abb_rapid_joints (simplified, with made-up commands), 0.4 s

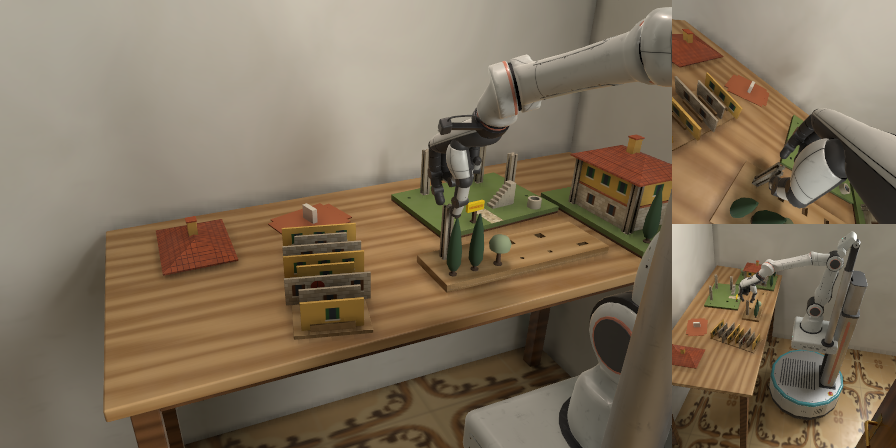R joints 1 -15 126 -9 37 -11, 537 14 144, 0 0 -100, 100 -1 0, 20, tips 21 37 177, 22 96 178, 9 62 106, -14 57 94, -30 56 85. Torso joints 374. Base. Camera -329 565 621, 84 -30 -46, -35 -94 -3
MoveAbsJ [1.1,-15.2,126.2,-8.5,36.9,-10.7], v10, fine, tool0;
g_MoveTo 20.5;
Set_thumb [21.2,37.1,176.7];
Set_index [21.7,96.1,178.1];
Set_middle [9.1,61.7,105.5];
Set_ring [-13.9,56.9,93.9];
Set_little [-29.9,55.9,84.9];
Set_torso [374.2];
Set_base [0.0,0.0,0.0];

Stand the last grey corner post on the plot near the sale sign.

MoveAbsJ [1.1,-14.9,127.2,-8.1,35.3,-10.3], v30, fine, tool0;
g_MoveTo 20.3;
Set_thumb [21.3,37.7,176.7];
Set_index [21.2,96.0,178.2];
Set_middle [8.5,61.7,105.4];
Set_ring [-14.3,56.8,93.8];
Set_little [-29.6,55.9,85.1];
